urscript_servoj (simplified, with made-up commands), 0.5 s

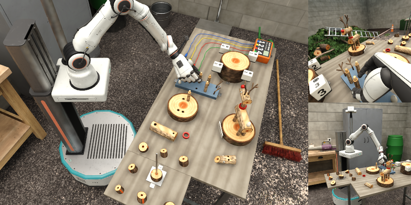R joints -24 42 107 106 -57 34, 739 91 922, 70 6 -71, 9 -100 0, 22, tips 21 36 176, 22 97 178, 9 62 105, -14 57 94, -30 56 84. Torso joints 595. Base. Camera 450 -933 2026, 0 60 -80, 100 -1 0
servoj([-0.4123, 0.7294, 1.8597, 1.8413, -0.9914, 0.5983])
rq_move(214)
set_thumb([0.021, 0.036, 0.176])
set_index([0.022, 0.097, 0.178])
set_middle([0.009, 0.062, 0.105])
set_ring([-0.014, 0.057, 0.094])
set_little([-0.030, 0.056, 0.084])
set_torso([0.595])
set_base([0.000, 0.000, 0.0000])

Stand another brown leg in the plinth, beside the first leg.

servoj([-0.4103, 0.7351, 1.8540, 1.8362, -0.9897, 0.6005])
rq_move(227)
set_thumb([0.021, 0.040, 0.176])
set_index([0.022, 0.091, 0.178])
set_ring([-0.014, 0.057, 0.093])
set_base([0.000, 0.000, 0.0001])
